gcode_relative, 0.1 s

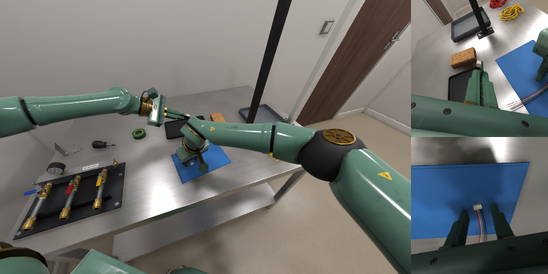R 487 176 818, 15 23 -96, -81 58 1, 38. L 597 249 949, 50 -71 -49, -82 -21 -54, 2. Camera 185 23 1282, 68 20 -70, 28 -96 0

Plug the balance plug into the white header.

T1 G91 G1 X0.4 Y0.2 Z0.3 A0.0 B0.0 C0.0 S8.8
T2 G91 G1 X0.0 Y0.0 Z0.0 A0.0 B0.0 C0.0 S0.1
